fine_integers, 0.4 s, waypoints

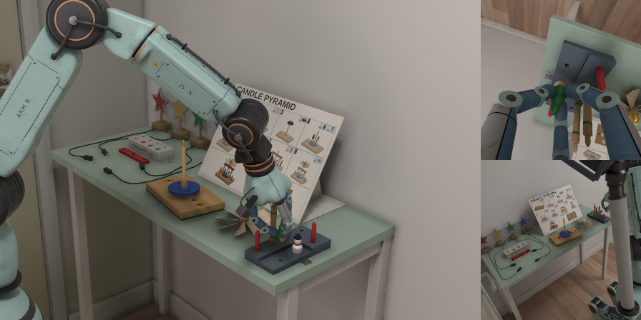R 438 -324 88, 33 -9 -94, 24 97 0, 15, tips 0 -17 147, 13 8 147, -13 7 146. Base. Camera -440 -1146 724, 63 68 -38, 74 -67 2
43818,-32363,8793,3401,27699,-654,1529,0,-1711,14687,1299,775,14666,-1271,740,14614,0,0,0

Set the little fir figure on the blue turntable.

43828,-32237,17627,4655,27527,-882,30,0,-1094,14434,522,298,14236,-542,319,14276,0,2,0
